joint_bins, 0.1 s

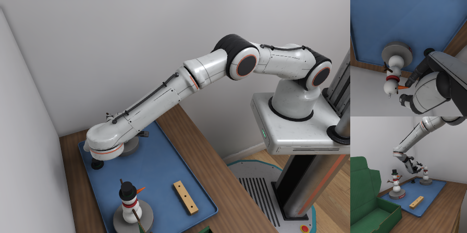R joints -25 64 54 -77 88 -74, 771 72 174, 20 -98 -10, 22 14 -96, 8, tips 21 45 176, 22 88 178, 9 61 105, -14 57 94, -30 55 85. Torso joints 583. Base. Camera 544 743 814, -2 -74 -67, -100 2 1

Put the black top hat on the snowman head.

129 134 113 127 134 119 15 128 128 128 128 128 128 128 128 128 128 128 128 128 128 128 128 128 128 128
